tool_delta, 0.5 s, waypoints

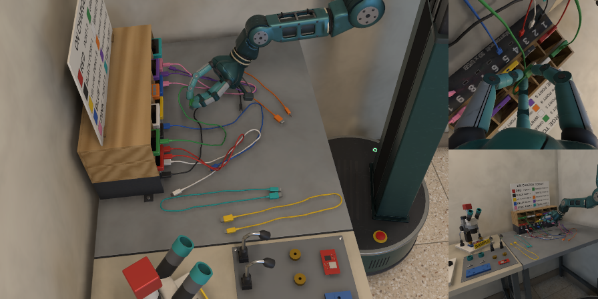R -139 935 920, -79 28 -55, -7 -92 -38, 12, tips 0 -9 152, 22 13 155, -7 4 152. Base. Camera 1058, -5 78 62, 100 6 0

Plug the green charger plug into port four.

R504525516488469571488t500503499i493496497m506496496 B500500500
